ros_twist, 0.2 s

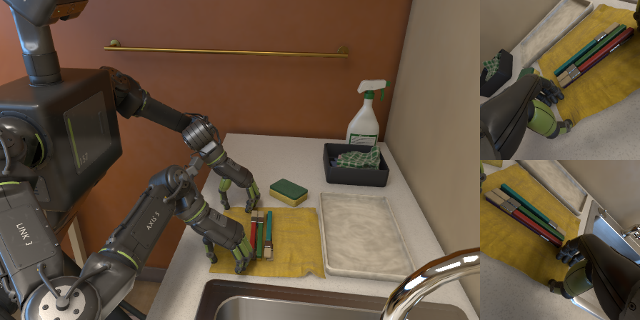R 428 -105 925, 1 0 -100, 100 4 1, 41, tips 15 19 124, 21 75 126, 4 76 125, -13 74 122, -28 76 109. L 423 99 925, 0 0 -100, -100 0 0, 41, tips 16 -19 124, 21 -75 125, 4 -75 125, -13 -75 122, -28 -76 109. Base. Camera 538 -699 1483, -12 88 -46, 99 14 0

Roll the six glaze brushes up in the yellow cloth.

right_twist: {linear: {x: 0.000, y: 0.000, z: 0.000}, angular: {x: 0.00, y: 0.00, z: 0.00}}
right_gripper: {position: 0.016}
right_thumb: {thumb_x: 0.004, thumb_y: 0.086, thumb_z: -0.020}
right_index: {index_x: 0.000, index_y: -0.043, index_z: -0.010}
right_middle: {middle_x: 0.000, middle_y: -0.026, middle_z: -0.005}
right_ring: {ring_x: 0.000, ring_y: 0.000, ring_z: 0.000}
right_little: {little_x: 0.000, little_y: 0.000, little_z: 0.000}
left_twist: {linear: {x: -0.003, y: -0.001, z: -0.002}, angular: {x: 0.00, y: 0.00, z: 0.00}}
left_gripper: {position: 0.016}
left_thumb: {thumb_x: 0.009, thumb_y: -0.083, thumb_z: -0.021}
left_index: {index_x: 0.000, index_y: 0.041, index_z: -0.010}
left_middle: {middle_x: 0.000, middle_y: 0.020, middle_z: -0.005}
left_ring: {ring_x: 0.000, ring_y: 0.000, ring_z: 0.000}
left_little: {little_x: 0.000, little_y: 0.000, little_z: 0.000}
cmd_vel: {linear: {x: 0.000, y: 0.000}, angular: {z: 0.00}}
